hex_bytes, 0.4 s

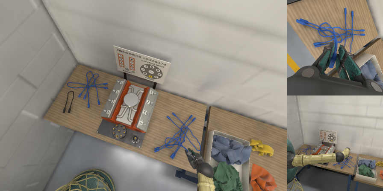R 391 1066 27, 0 91 41, 89 -19 41, 15. Base. Camera 1303, 6 91 40, 100 -6 0

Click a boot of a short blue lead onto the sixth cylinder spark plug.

9898353655E78B4A7CFF4800800800
